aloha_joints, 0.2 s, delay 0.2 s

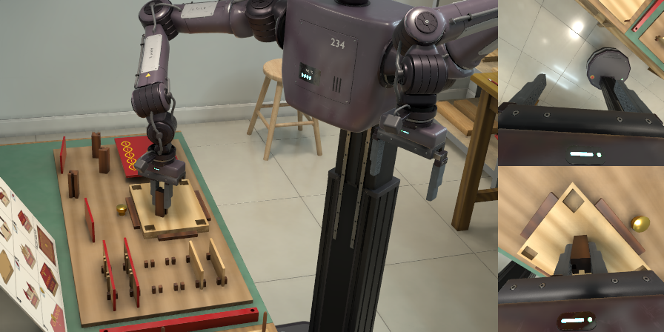R joints 59 70 -89 113 -68 -20 -69, 353 -297 71, 0 0 -100, 32 -95 0, 23. L joints 6 136 5 122 -71 44 129, 361 363 425, 0 0 -100, 0 -100 0, 110. Torso joints 841. Base. Camera 1466 938 1103, -67 -57 -48, -67 74 6
[0.113, 2.372, 0.094, 2.127, -1.247, 0.775, 2.251, 1.00, 1.036, 1.215, -1.552, 1.981, -1.188, -0.356, -1.197, 0.21, 0.841, 0.000, 0.000, 0.000]

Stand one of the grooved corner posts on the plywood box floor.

[0.107, 2.373, 0.095, 2.123, -1.245, 0.774, 2.250, 1.00, 1.121, 1.090, -1.533, 1.861, -1.321, -0.253, -1.510, 0.00, 0.841, 0.000, 0.000, 0.000]
